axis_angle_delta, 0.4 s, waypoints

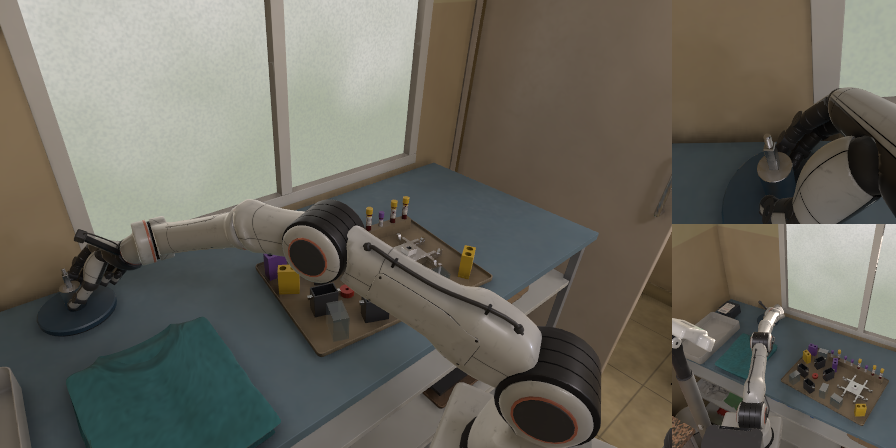R 1010 100 56, 39 54 -75, 83 -56 3, 43, tips 22 33 176, 33 99 178, 9 97 178, -14 57 94, -30 56 85. Base. Camera 121 467 709, 42 -74 -52, -87 -50 1

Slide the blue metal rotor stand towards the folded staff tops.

position: 0.0 0.0 0.0; gripper: 3.7; thumb: -0.1 0.4 0.0; index: 0.0 -0.2 0.0; middle: 0.0 -0.3 0.0; ring: 0.0 0.0 0.0; little: 0.0 0.0 0.1
base: 0.0 0.0 0.0
